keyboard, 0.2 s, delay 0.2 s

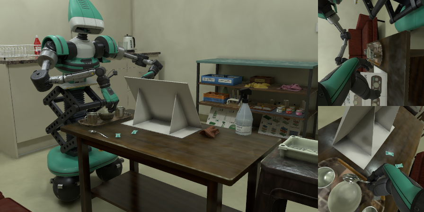R -275 386 1616, -27 90 35, 77 42 -48, 0, tips 15 42 123, 24 50 125, 6 52 124, -10 43 56, -22 42 51. L -78 330 1881, 19 74 -64, 96 0 28, 70, tips 15 -4 125, 24 -89 126, 6 -89 126, -10 -40 66, -22 -39 59. Base. Camera 1092, 0 22 98, 100 0 0

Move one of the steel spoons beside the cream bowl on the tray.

R> f1 thumb 0 -2 0 index 0 1 0 middle 0 2 1 ring 0 -1 3 little 1 -1 2
